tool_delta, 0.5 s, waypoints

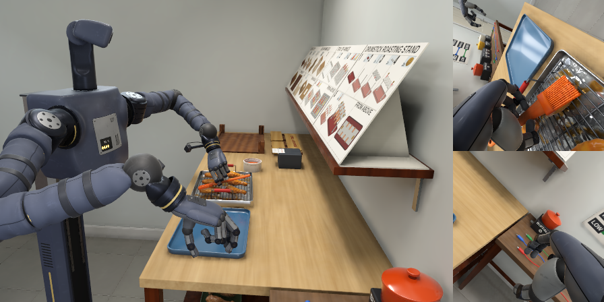R -28 403 670, 14 99 2, 98 -14 14, 54, tips 15 12 124, 23 81 125, 6 82 126, -10 40 66, -22 39 60. L -12 512 1314, 41 91 -3, 6 0 100, 8, tips 18 -30 107, 19 -61 107, 6 -45 63, -10 -43 56, -22 -41 51. Base. Camera 1471, 0 28 96, 100 -1 0

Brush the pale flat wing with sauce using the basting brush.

R500500500t500500500i500500500r500500500l500500500 L518500496500499500492t500495498i501504498m500500501r500500501l500500500
